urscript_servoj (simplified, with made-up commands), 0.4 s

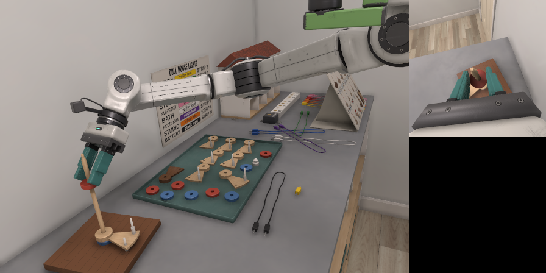R joints 19 71 -81 65 -77 60 -53, 901 320 197, 2 70 -72, 100 -3 0, 38. Torso joints 406. Base. Camera 351 672 509, 51 -77 -38, -85 -51 -10
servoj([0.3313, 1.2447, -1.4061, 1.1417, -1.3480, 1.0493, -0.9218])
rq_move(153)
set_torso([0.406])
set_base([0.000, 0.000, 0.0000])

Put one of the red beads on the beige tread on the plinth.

servoj([0.3048, 1.1096, -1.4396, 1.0241, -1.3672, 0.9708, -1.0768])
rq_move(174)
set_base([0.000, 0.000, -0.0001])
